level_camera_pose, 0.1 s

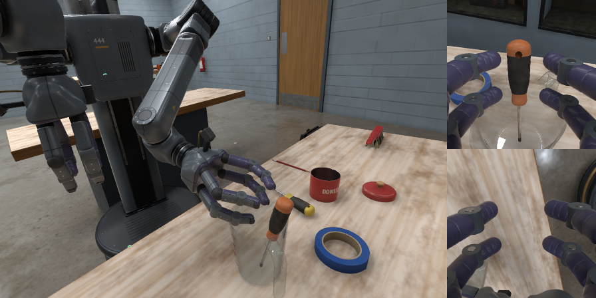R -285 188 379, 0 100 0, -50 0 86, 48, tips 22 -33 176, 22 33 176, -22 33 176, -22 -34 176. L 43 269 361, 77 30 -56, -58 0 -81, 43, tips 22 31 176, 22 -31 176, -22 -31 176, -22 31 175. Camera 454, -3 40 92, 100 8 0
R429547345500600500450500586048t500500500i500500500m500500500r500500500 L511567340577530444442500419043t500500500i500500500m500500500r500500500

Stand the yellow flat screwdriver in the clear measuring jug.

R429547345500600500450500586047i500500501m500500501r500500501 L503562346575535444440502420047t500502500i500497500m500498500r500503500
